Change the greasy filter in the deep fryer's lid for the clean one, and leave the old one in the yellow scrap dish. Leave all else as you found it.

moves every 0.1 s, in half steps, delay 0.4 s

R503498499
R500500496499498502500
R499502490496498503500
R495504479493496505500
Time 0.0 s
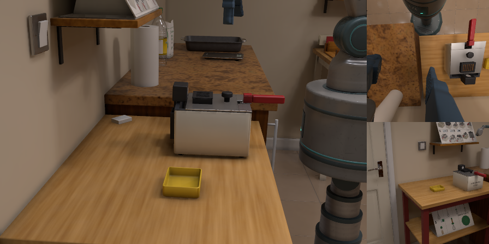C517 R535528612501600501460501408090e625432607

R491508470488492509500
R486512458483490514500
R483516452481490517500
R481518446480490521500
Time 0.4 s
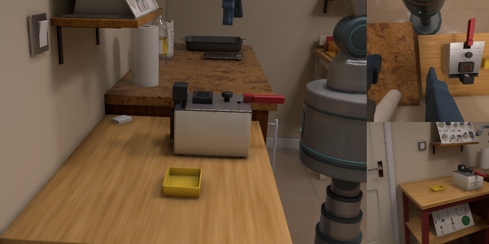C517 R535528610500600499461499408090e625432607

R481518444478492524500
R477518442477494529500
R475520441478494531500
R474522440482494533500
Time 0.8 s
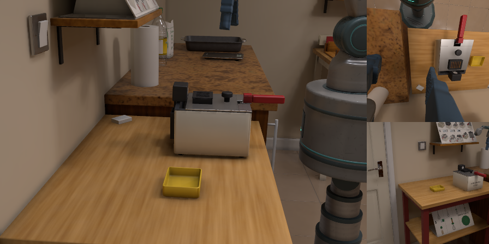C517 R531532601490599487468485406090e626432607

R472524439487496536500
R471526436493498537500
R471530432500500537500
R471534432511500534500
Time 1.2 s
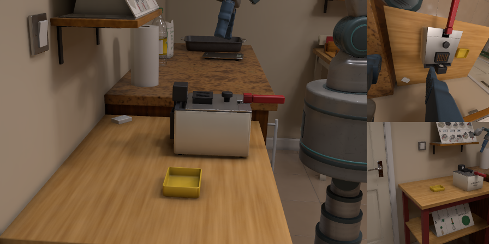C517 R527536590475593473477467408090e628432607

R474538431519500528500
R476538432523500524500
R481540439529500518500
R482538442530500512500
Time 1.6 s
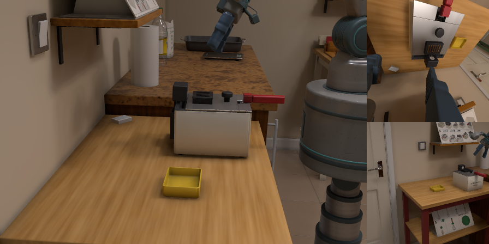C517 R519543575451581469490459409090e626432605

R484536441533502507500
R487540445531502501500
R490542451527500501500
R491536466521500500500
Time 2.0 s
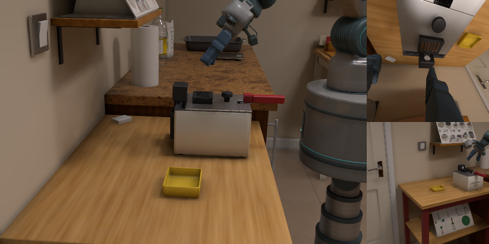C517 R514552562438577483496475403090e617434599

R495528477514500499500
R500520488508500498500
R502510496
R502502501500500500500
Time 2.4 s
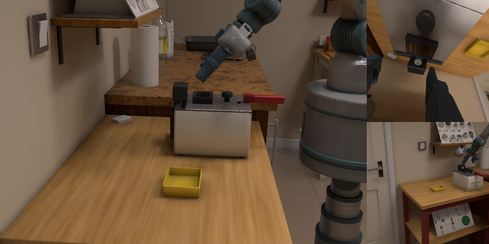C517 R511561551437578501495497400090e606439586

R502498501500500500500
hold
hold
hold
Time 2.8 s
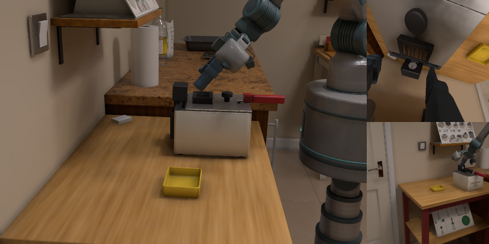C517 R510565549438579506495503400090e601442581

hold
hold
R506496501
R506494501
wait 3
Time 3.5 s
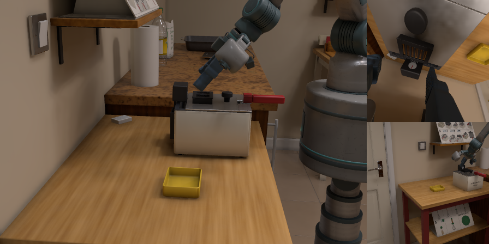C517 R510565549439579506494503400090e601442580

R503516504
R502534505
R501540507
R502534508
R503526506
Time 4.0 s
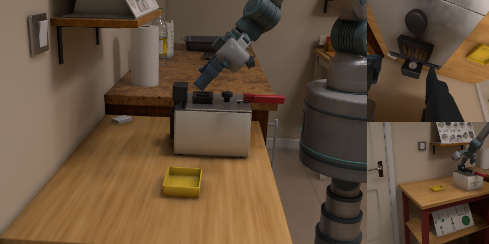C517 R510565549439579506494503400090e601442581

R504524505
R503524504
R504524502
R504526502
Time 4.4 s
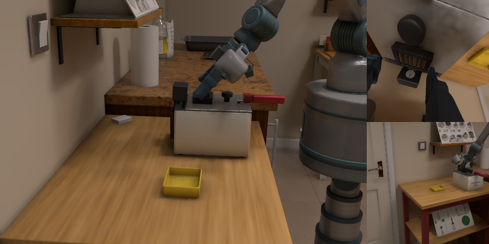C517 R510572550439579506495503400090e596445578

hold
hold
R504526502502500496460
R504526502502500496460
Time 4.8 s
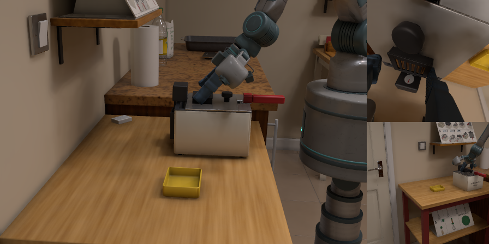C517 R510575550437578505495502400090e594446576

R504526502500500496460
R504526502500500496460
R504526502500500496460
R504526502500498496490
R504526502502498496490
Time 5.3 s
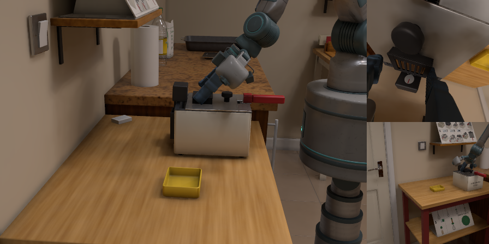C517 R510575550437577505494502400080e594446576

R502526501506500497490
R502526501512500495500
R502520501515500494500
R504514500
R504506502499500497500
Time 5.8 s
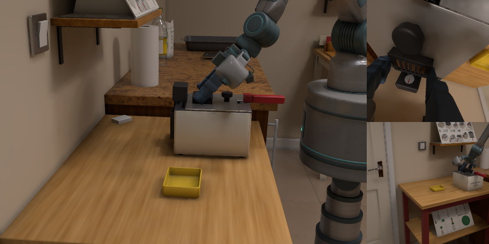C517 R510575550437577506494503400076e594446576

R504498502494498499500
R504490502491500500500
R504486502491500500500
R504486502
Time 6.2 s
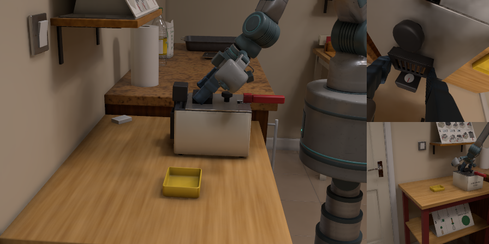C517 R510575550438578511494510401076e594447575

R504490502497500501500
R502494501
hold
hold
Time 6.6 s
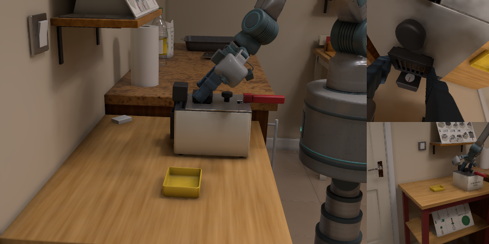C517 R510574550439579506495504400076e596446577

hold
R504488502
R503476499
R502464496
R501456489500498500500
R498444470500496500500
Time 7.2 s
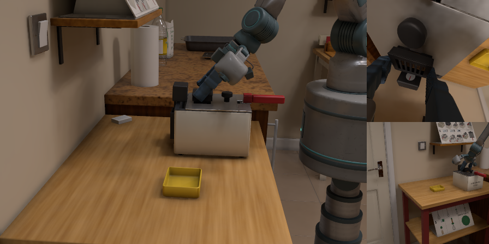C517 R510573550439579506494503400076e596445578

R493438451499496502500
R480446432499494502500
R467462423499492502500
R454488418500492500500
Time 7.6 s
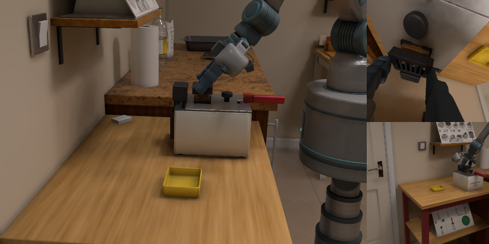C517 R510567549439579506495503400076e600443580

R444508419499490502500
R438524422499490502500
R436534429498490504500
R436546438498490504500
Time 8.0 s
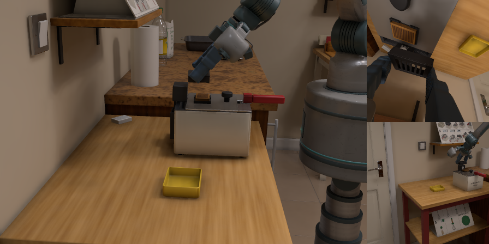C517 R505557536438579503499503400076e602443578

R436556447498488504500
R439566457499490502500
R441574466499490502500
R444580474498490504500
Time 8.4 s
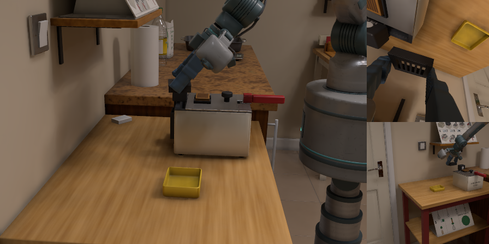C517 R492562520438579500505504400076e591452568

R447582480498490504500
R450582486499492502500
R454580488499494502500
R461574492499494502500
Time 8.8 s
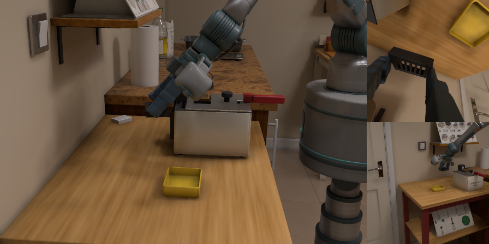C517 R481574510438579496511504401076e578466559

R467568493
R477556496499496502500
R486546497
R496532500
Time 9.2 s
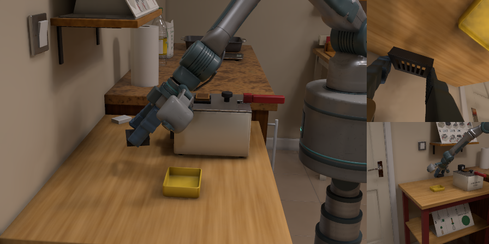C517 R468594506438578492517504402076e568482554

R501520503
R504512502
R504506502
hold
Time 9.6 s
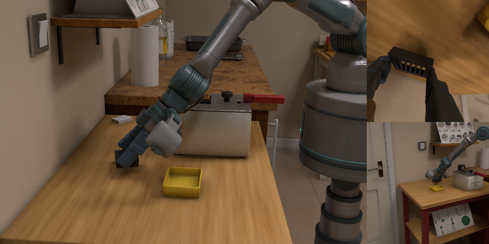C517 R462607504438578490520503402076e562493552

hold
hold
R504498502499500502510
hold
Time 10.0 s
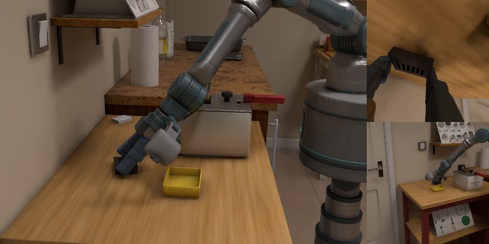C517 R462610504438578490520503402076e561496552

hold
R504496502
hold
hold
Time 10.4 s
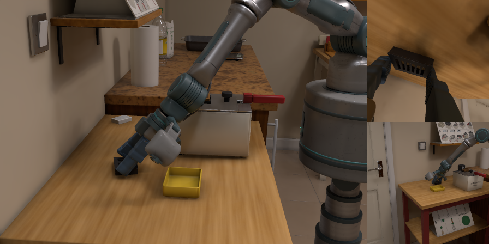C517 R462611504438577490520503402076e561496552

R504492502
R504482500
R504468500
R507452499
R515438506
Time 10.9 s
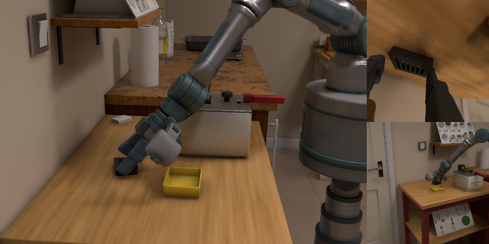C517 R462611504438577490520503402086e561496552

R525426516498502499500
R538418526498504499500
R544412531498504499500
R551410532498506499500
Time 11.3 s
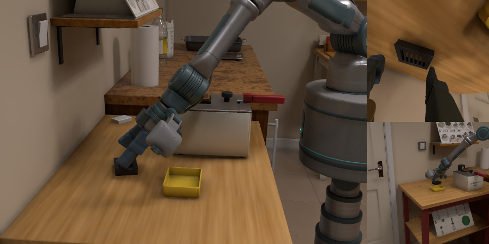C517 R462605504437577490520503402086e562492553

R551410535496506498500
R555412537496506498500
R555414541496508498500
R560420544496510500500
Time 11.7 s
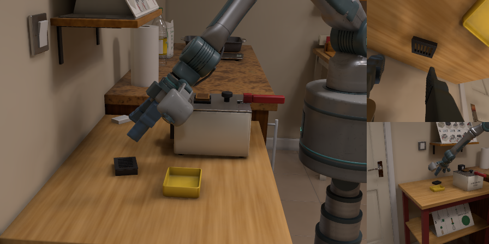C517 R470586509437577490518501402086e569477557

R564426546496510500500
R569436554496510498500
R570448564496512498500
R569470574494512499500
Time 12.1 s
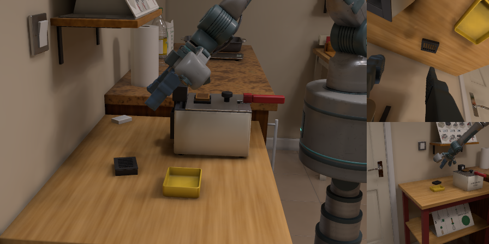C517 R480568517437577490513498401086e580460565

R567492582494512499500
R561510584495512497500
R557522579496512498500
R548528567496510498500
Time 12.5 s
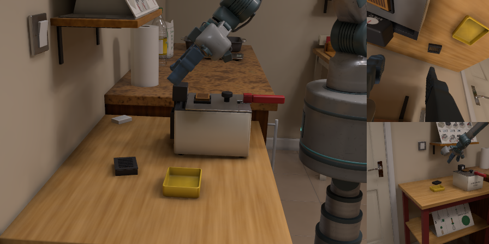C517 R494556528437577492506495400086e594447575

R537528552496508498500
R525526537
R515522522500502500500
R508514511500502500500
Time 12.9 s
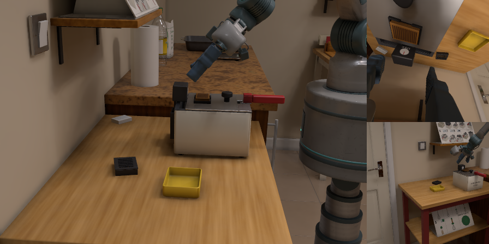C517 R505558543437577493499491400086e603441583

R506506506
R504502505
hold
hold
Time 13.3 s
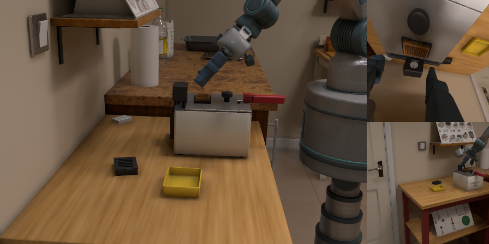C517 R510564551437577494496489401086e603440586

hold
R504512502500500500486
R503526504
R503534506
R503528506
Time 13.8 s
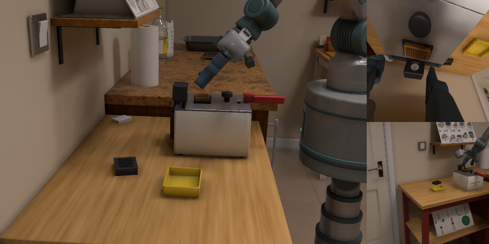C517 R510565551437577494495489401086e603440585

R503520506
R502512505
R503506504
hold
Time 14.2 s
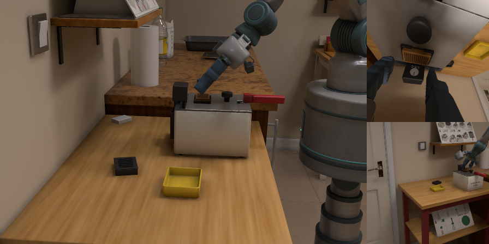C517 R510569552437577494495489401072e599442584

hold
hold
R504498502500500500460
R504498502500500500460
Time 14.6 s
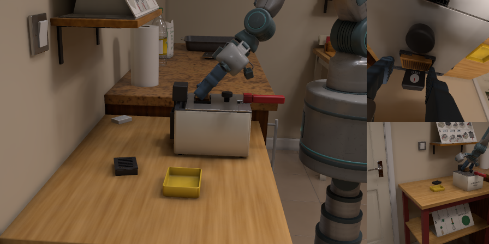C517 R510573552437577494495488401072e597443583

R504498502500500500460
R504498500500500500460
R503500499499502502490
R503500499499500502490
R503496499498500499490
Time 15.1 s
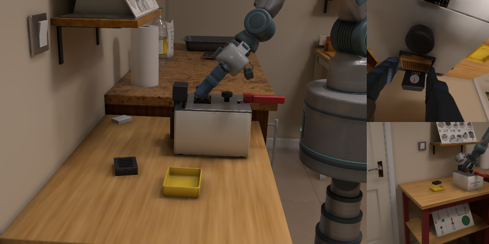C517 R510573553437577494495488401064e597443583

R503490499
R501482498
R502474496
R503466486
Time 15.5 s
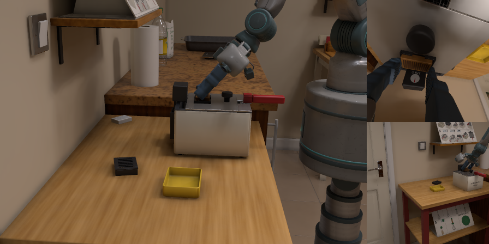C517 R510573553436577495495490401058e597443582

R503460470
R502462446
R498468421
R494482403499500502500
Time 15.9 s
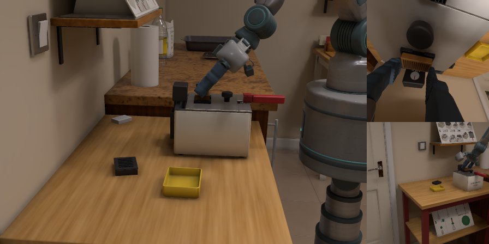C517 R510571552437577495495489401058e599442583

R491502395
R489518396
R488528398497500501500
R487534399497502501500
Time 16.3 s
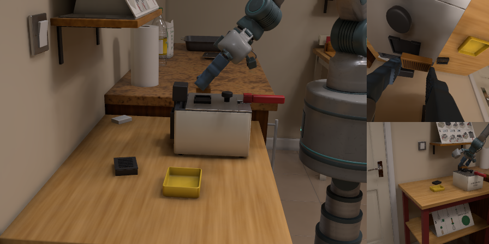C517 R510563542437577495494489401058e602441581

R486538401
R481544405
R478550411499500502500
R475556416
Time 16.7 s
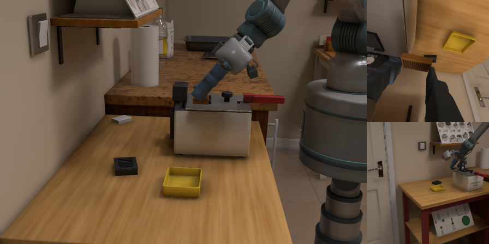C517 R508566522437577496494489401058e597448568

R474558422
R477556433497500501500
R481554446
R487544461
